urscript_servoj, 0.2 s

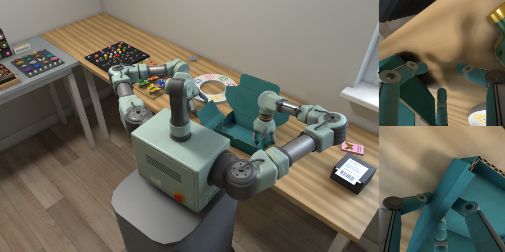R joints 99 27 -102 109 123 -95 19, 456 -93 29, 0 0 -100, 0 100 0, 6, tips 0 -24 144, 5 0 145, -5 0 146. L joints 86 64 -88 107 -94 83 104, 455 253 43, 0 -48 -88, 0 88 -48, 53, tips 0 35 146, 30 -18 147, -30 -17 147. Torso joints 246. Base. Camera -520 -487 1032, 58 48 -66, 62 -78 -3
servoj([1.7199, 0.4765, -1.7878, 1.8960, 2.1499, -1.6616, 0.3277]) # right
rq_move(243) # right
set_thumb([0.000, -0.024, 0.144]) # right
set_index([0.005, 0.000, 0.145]) # right
set_middle([-0.005, 0.000, 0.146]) # right
servoj([1.5018, 1.1197, -1.5406, 1.8641, -1.6367, 1.4401, 1.8228]) # left
rq_move(159) # left
set_thumb([0.000, 0.035, 0.146]) # left
set_index([0.030, -0.018, 0.147]) # left
set_middle([-0.030, -0.017, 0.147]) # left
set_torso([0.246])
set_base([0.000, 0.000, 0.0000])

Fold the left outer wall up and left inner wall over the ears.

servoj([1.7204, 0.4746, -1.7890, 1.8961, 2.1504, -1.6622, 0.3297]) # right
rq_move(212) # right
set_thumb([0.000, -0.007, 0.137]) # right
set_index([-0.023, -0.013, 0.123]) # right
set_middle([0.023, -0.014, 0.122]) # right
servoj([1.4931, 1.1003, -1.5515, 1.8875, -1.6817, 1.4229, 1.8746]) # left
set_index([0.031, -0.017, 0.147]) # left
set_base([0.000, 0.000, -0.0002])
